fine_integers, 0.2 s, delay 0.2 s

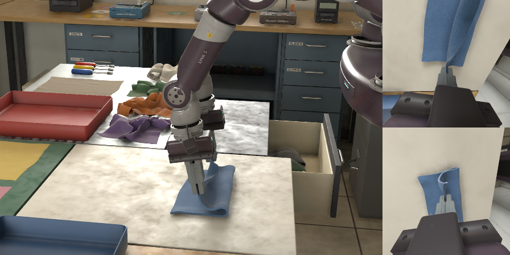R 448 -52 872, -20 0 -98, -98 -1 20, 4. L 457 133 872, -19 0 -98, -98 -1 19, 3. Base. Camera 329 1336 1456, 11 -93 -34, -99 -13 2
44771,-5213,87153,21245,-21030,-2109,386,45738,13269,87202,21260,-21107,-2039,328,0,0,0

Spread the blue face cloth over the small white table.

47272,-5173,84480,20763,-20534,-3009,313,48422,13244,84558,20785,-20643,-2907,593,-2,0,0
